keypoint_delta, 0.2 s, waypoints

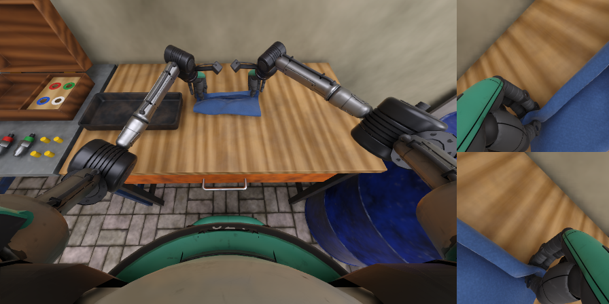R 102 456 531, 2 100 -9, -10 9 99, 0, tips 14 46 121, 19 59 125, 4 58 124, -13 53 122, -28 56 109. L -111 452 510, -1 99 -11, -10 -11 -99, 0, tips 15 -47 121, 23 -58 125, 5 -57 124, -12 -54 122, -28 -56 109. Base. Head 0 54. Camera 1285, 0 88 48, 100 0 0

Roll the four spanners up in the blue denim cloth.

R500499500500501503500501503t505524487i501482492m500493497r500500500l500500500 L500500500500501503500501503t503479488i497517493m500506497r500500500l500499500 B500500500
